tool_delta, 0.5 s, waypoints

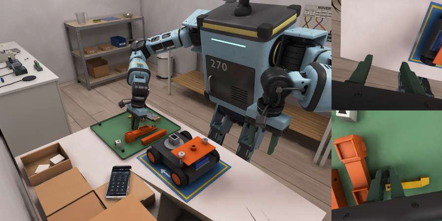R -173 686 980, -19 97 -16, -65 0 76, 13. L 286 465 562, 0 100 -1, -66 1 75, 55. Base. Camera 1517, -1 51 86, 100 2 0

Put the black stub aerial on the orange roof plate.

R517479429502499493488 L500500500 B500500500
